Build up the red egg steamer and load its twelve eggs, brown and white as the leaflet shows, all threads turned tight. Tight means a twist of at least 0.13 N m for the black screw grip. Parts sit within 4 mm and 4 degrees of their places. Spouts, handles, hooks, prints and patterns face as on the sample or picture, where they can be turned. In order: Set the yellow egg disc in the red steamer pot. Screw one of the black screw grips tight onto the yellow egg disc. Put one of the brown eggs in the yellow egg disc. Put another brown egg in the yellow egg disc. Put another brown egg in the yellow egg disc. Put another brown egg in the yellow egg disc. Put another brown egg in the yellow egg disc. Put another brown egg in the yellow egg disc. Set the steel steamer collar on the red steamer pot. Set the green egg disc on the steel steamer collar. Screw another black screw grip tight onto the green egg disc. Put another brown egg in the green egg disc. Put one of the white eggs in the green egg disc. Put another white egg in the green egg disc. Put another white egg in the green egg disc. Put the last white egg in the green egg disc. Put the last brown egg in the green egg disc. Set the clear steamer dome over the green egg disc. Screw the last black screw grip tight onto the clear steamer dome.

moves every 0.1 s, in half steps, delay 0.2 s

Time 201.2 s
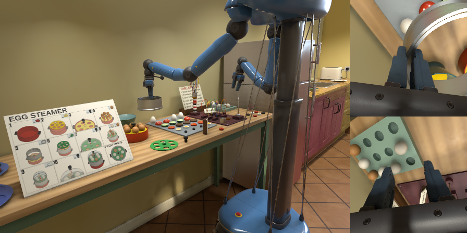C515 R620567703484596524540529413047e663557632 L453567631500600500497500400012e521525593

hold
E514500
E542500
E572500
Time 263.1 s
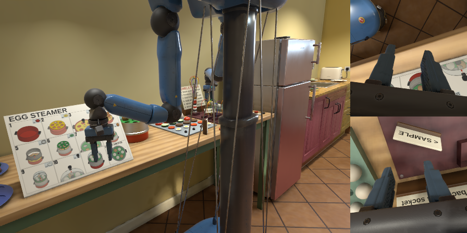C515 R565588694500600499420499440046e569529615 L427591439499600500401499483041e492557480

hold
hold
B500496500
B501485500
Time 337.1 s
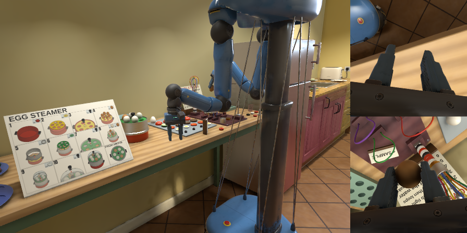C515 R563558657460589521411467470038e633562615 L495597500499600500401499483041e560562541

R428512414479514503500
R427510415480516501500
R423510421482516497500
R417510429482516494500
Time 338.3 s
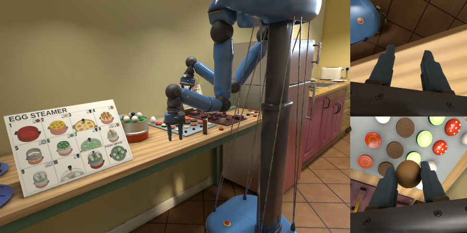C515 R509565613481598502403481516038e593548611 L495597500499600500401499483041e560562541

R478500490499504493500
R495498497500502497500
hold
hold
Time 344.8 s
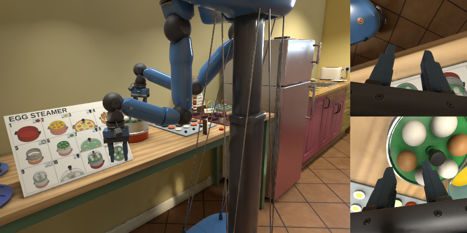C515 R444571558491600503403491521042e525540558 L439597449499600500402499483041e504562490

R478484505499436490500
R481484506499442490500
R487488506501458492500
R494494502502478496500
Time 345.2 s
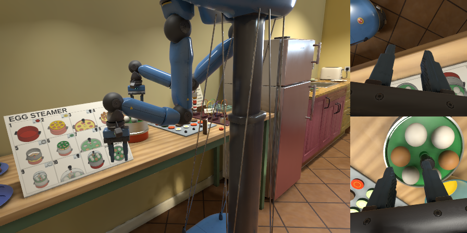C515 R440568559497600500402498480042e519534559 L439597449499600500402499483041e504562490

hold
hold
R500498500
R500500503500500500497
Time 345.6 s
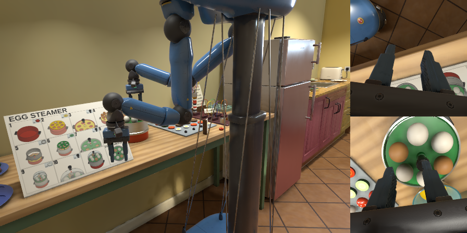C515 R439566560500600501406500466042e516530559 L439597449499600500402499483041e504562490

R500506518
R503512537
R504522566
R505530588
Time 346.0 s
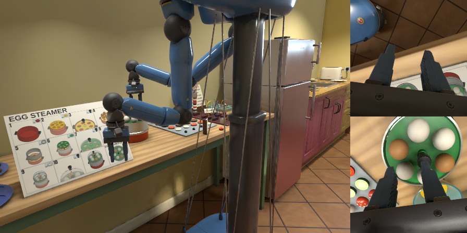C515 R439567561500600501406501466038e516530560 L439597449499600500402499483041e504562490

R505534601
R506536605
R505536604
R505534601
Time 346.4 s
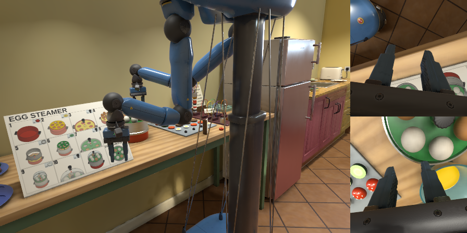C515 R440573579500600500406500466039e517531568 L439597449499600500402499483041e504562490

R505534601
R506532595
R505524573
R502514546
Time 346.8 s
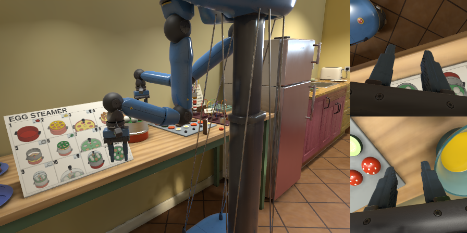C515 R441581603501600500406501466039e517528579 L439597449499600500402499483041e504562490

R501506520
R500500506
hold
hold
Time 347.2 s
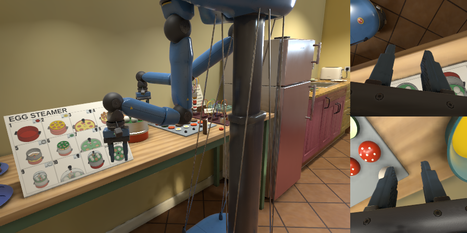C515 R442585614500600500406500466039e516525585 L439597449499600500402499483041e504562490

hold
R502500499498500501500 B500503500
B501509500
B501516500
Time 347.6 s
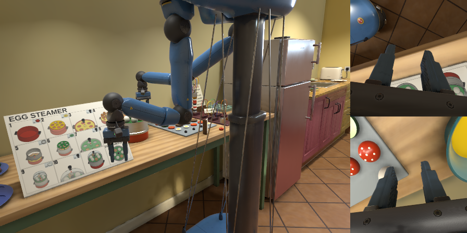C515 R442585614500600500406500466039e516525585 L439597449499600500402499483041e504562490

B501522500
R493500495 B501529500
B501535500
B502539500
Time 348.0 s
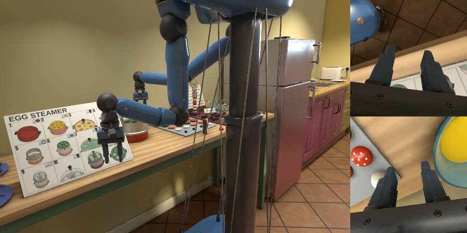C515 R436585610500600500406499466039e512525581 L433596444499600500402499483041e499562486

B502543500
B502546500
B502549500
B503552500
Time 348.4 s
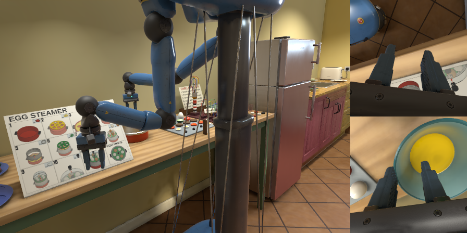C515 R421585598500600500406500466039e498525571 L419596433499600500402499483041e485562475

B503554500
B502555500
B502555500
B502554500
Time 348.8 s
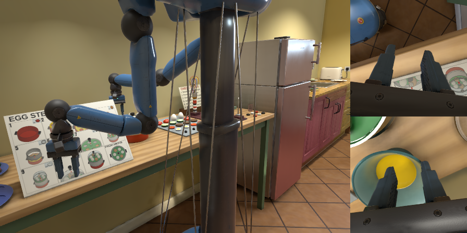C515 R402585584500600500406500466039e479525557 L400597419499600500402499483041e467562461

B503552500
B502549499
B502546499
B502543500
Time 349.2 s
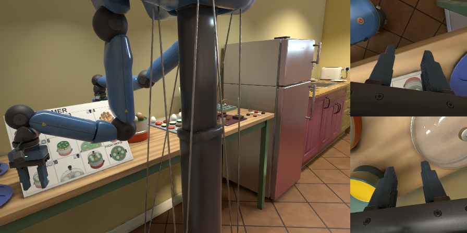C515 R383585569500600500406500466039e460525542 L381597403499600500402499483041e448562446

B502539501
B501534500
B501528500
B501522500
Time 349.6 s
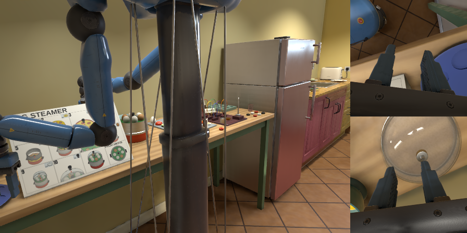C515 R368585557500600500406500466039e445525530 L366597392499600500402499483041e432562434

B501516500
B501509500
hold
hold
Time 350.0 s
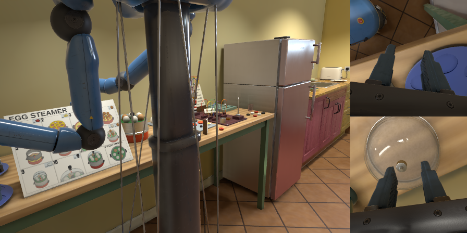C515 R361585552500600500406500466039e437525523 L358597387499600500401500483041e424562428

hold
hold
hold
hold
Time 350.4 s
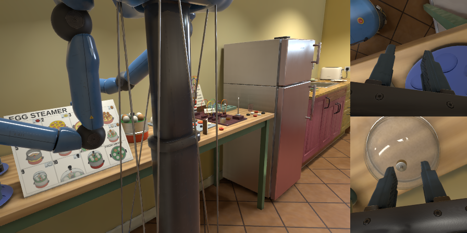C515 R361585552500600500406500466039e436525523 L359596387499600500401499483041e423562428

hold
hold
hold
R504500502
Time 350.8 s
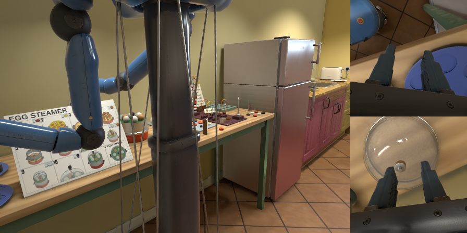C515 R361585552500600500406500466039e436525523 L358597387499600500402499483041e423562428

R512508511
R519516518
R515530514
R508540506
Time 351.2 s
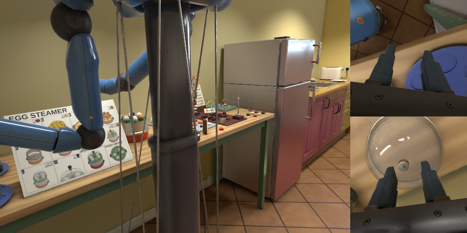C515 R363587553500600500406500466039e437526523 L359597387499600500401499483041e423562428

R503538503
R500530500
R500516500
hold
